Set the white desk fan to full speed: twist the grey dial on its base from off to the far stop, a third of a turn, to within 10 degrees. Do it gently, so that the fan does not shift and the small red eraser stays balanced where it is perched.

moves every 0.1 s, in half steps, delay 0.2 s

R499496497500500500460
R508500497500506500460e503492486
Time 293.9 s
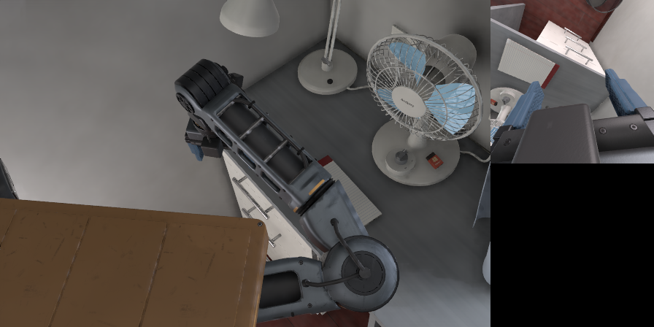C555 R465699394499599511403496525094e517672320

R525506497501516498460e505474470
R545514494503530497460e505454448
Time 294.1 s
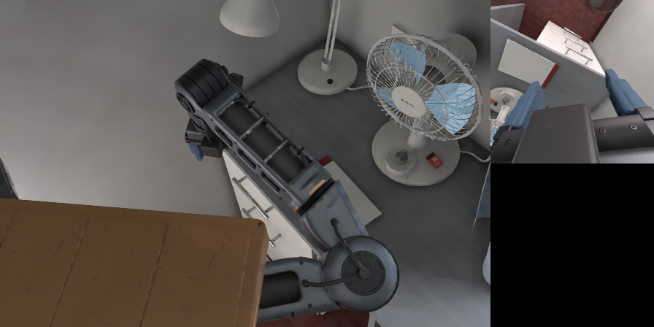C555 R465699394499599511403496525094e517672320

R566518491503542497465e504456435
R582524489506554496500
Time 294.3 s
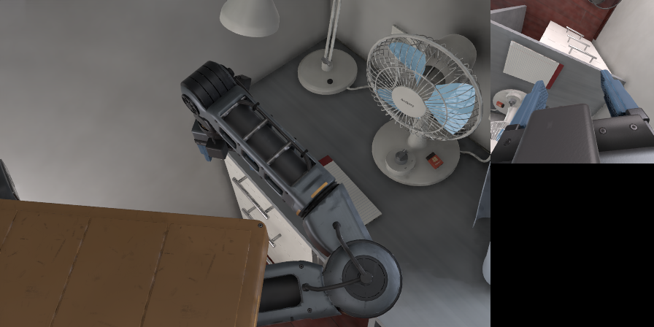C555 R469700393500599512406497533076e517669317

R594532490508564497500e501510438
R598534491510568497500
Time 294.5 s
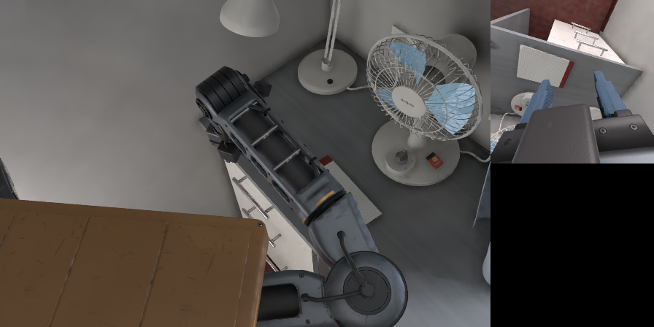C555 R477703392504599513413497549058e518664310

R600532492512568498500
R595534492513568501500
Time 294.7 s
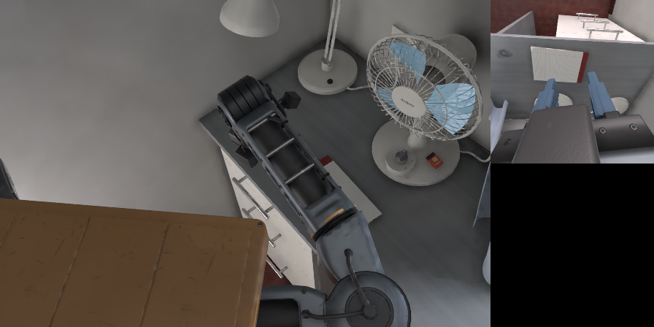C555 R488707391508599514428496569046e518665303

R593534493514568501500
R589534498516566502500e493536469
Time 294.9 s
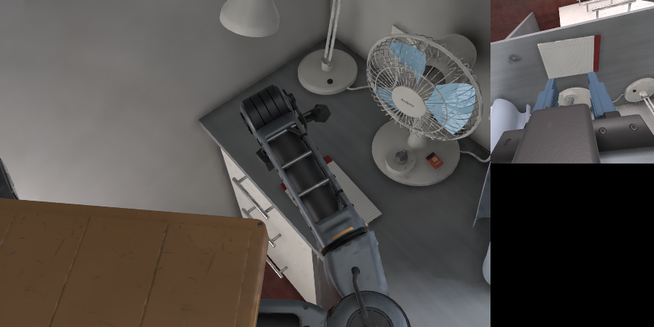C555 R499711391512598516448492585046e517668298

R588532500517566505500e492536476
R585534501519566507500e491544479
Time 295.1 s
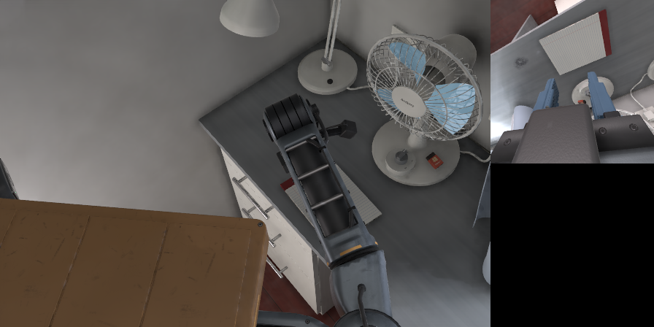C555 R509715390515597518471487595046e516673294

R580534504520566508500
R577532507522566511500e486570492
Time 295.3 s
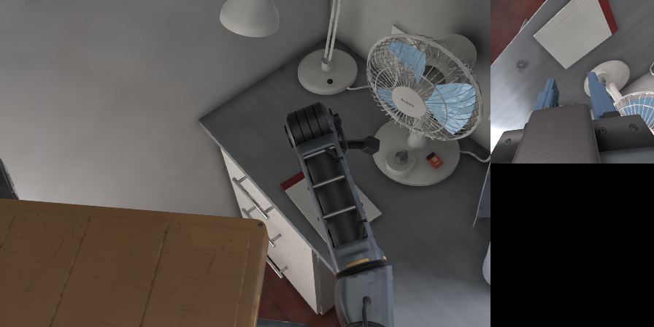C555 R519719390518596520496480598046e516677291

R572532507523564513500
R569534510525562514500
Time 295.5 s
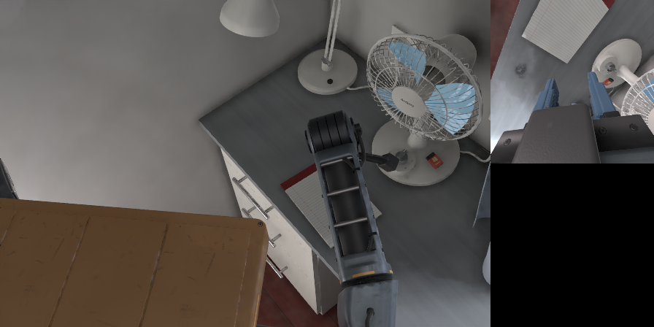C555 R528723391520595523521473594046e515682289

R566534513528562517500
R560534517529560520500
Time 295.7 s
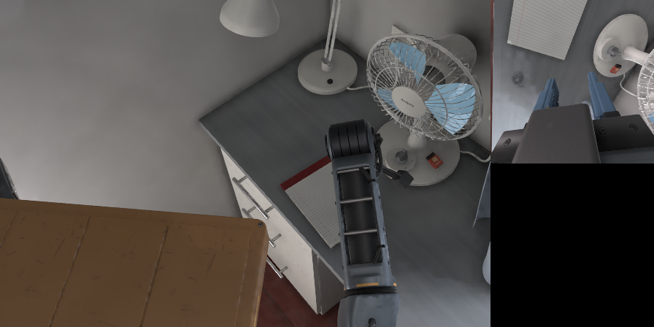C555 R536727391520594526544467584046e513690289

R555534519530556522500
R551532524533554526500
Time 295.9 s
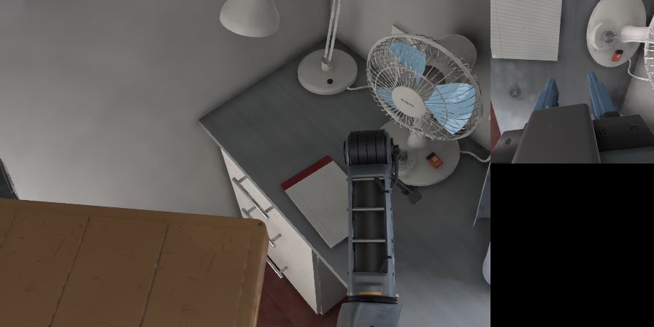C555 R543731393520593532564463567046e511696289

R545532526536552529500e477556515
R537532532539548532500e476554516
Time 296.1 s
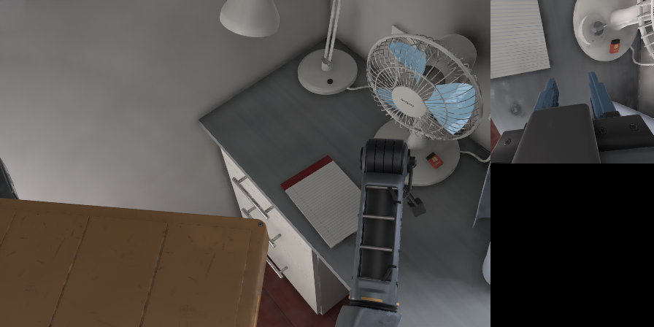C555 R549735395519591538580463548046e509703291

R531530536540544535500
R522526537540536535500
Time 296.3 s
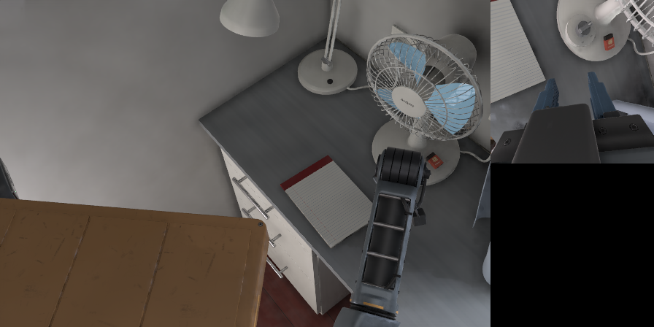C555 R554739398517587546591468527046e507709292

R514522536537526532500
R507516531533516526500
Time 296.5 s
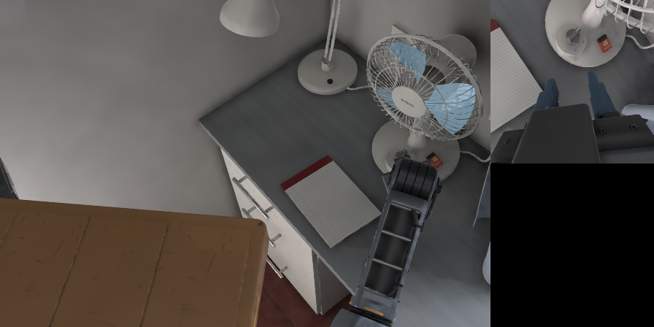C555 R558743402513581556597478508046e504715294

R503510525529510520500
R501506520522506515500
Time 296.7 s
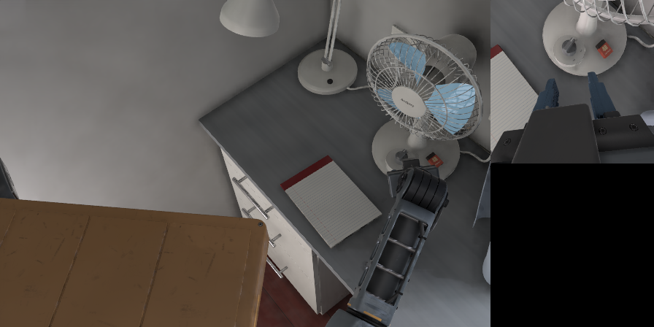C555 R559746405510575566599489498046e501720297

R499504513516504508500
R499500508509502504500
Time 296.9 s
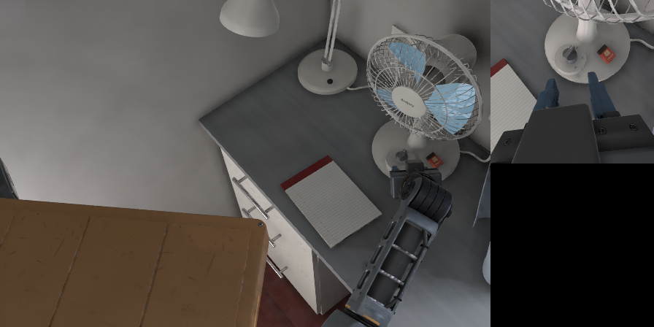C555 R560747408507568573600497494046e498724298

R497498501504500501500
R498496499
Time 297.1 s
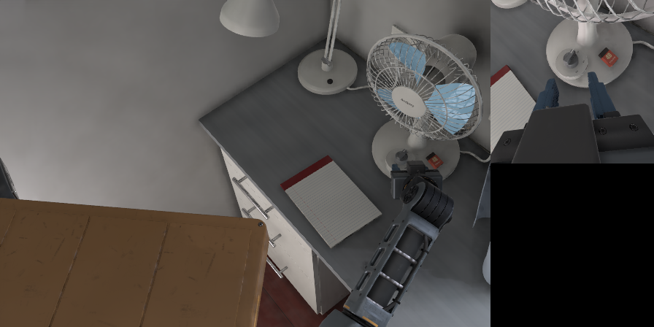C555 R560748409506566575600499493046e497726299

hold
hold
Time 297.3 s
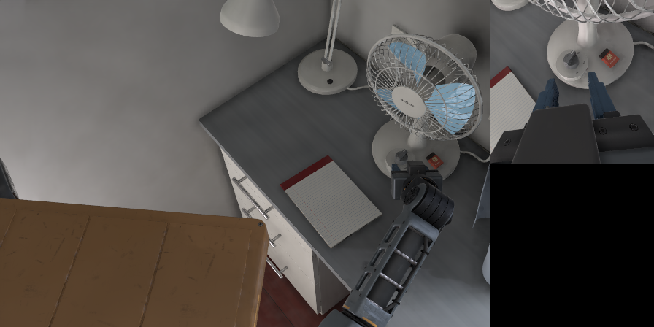C555 R560748410505564576600500493046e497726300

hold
R498494499
R496492499
hold
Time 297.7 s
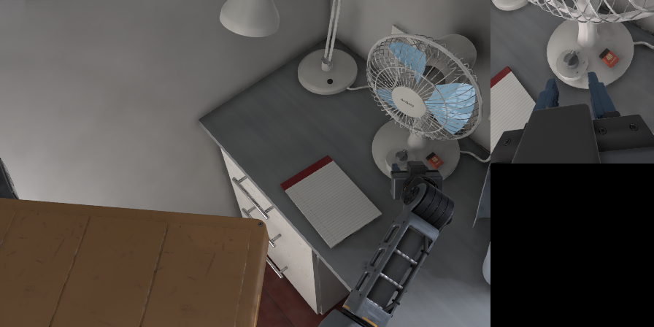C555 R560748410505564576600500493046e497726300

R496494499
hold
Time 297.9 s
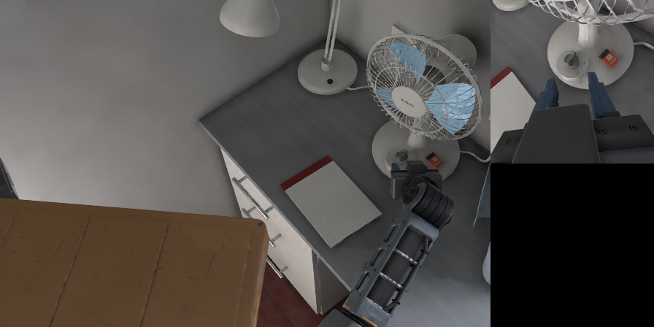C555 R560748410506564576600500493046e497726300

hold
R501502509504492500500
R503510520508484501500
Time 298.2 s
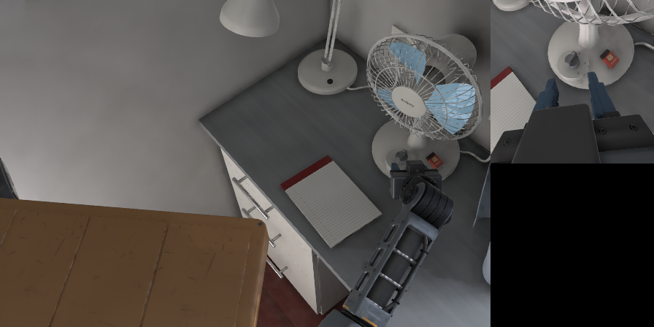C555 R560748410505564576600500493046e497726300

R504516534510480502500
R504518540511476500500
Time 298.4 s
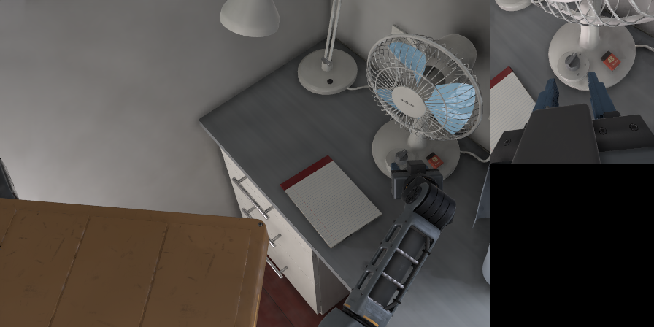C555 R560748410504564577600500495046e497726301

R500522545511476500500
R499520547511478500500
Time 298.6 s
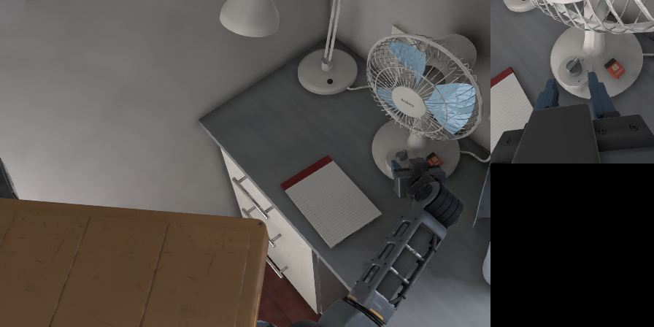C555 R560751415495560580600501505046e498725305

R495516539509484499500
R495510530506490500500
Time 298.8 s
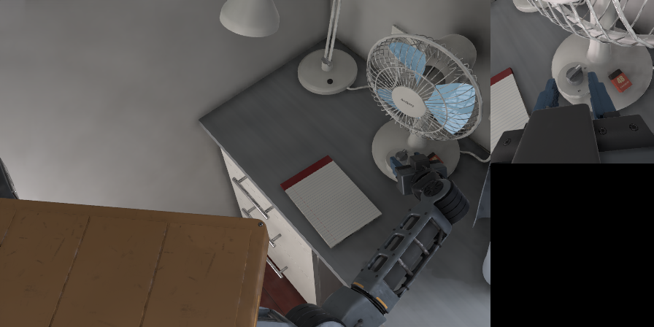C555 R561753419489557581599501512046e500723312

R496504520504494500500
R497502514
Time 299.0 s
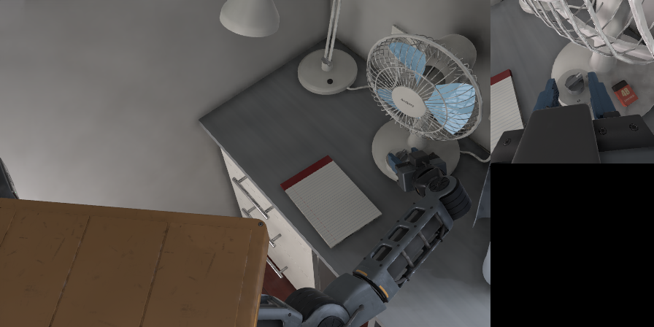C555 R560756425483554582598500520046e500721318

R498500506500498500500
hold
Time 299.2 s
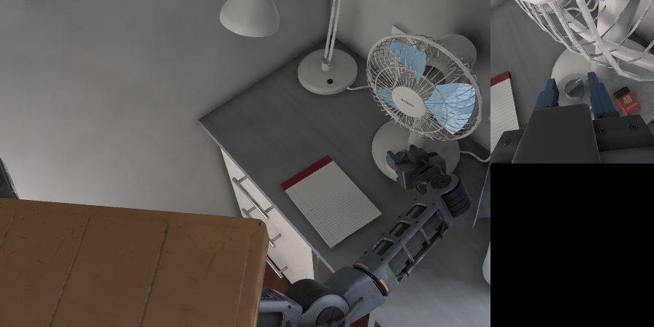C555 R560756427481553583598500522046e501720322

hold
hold
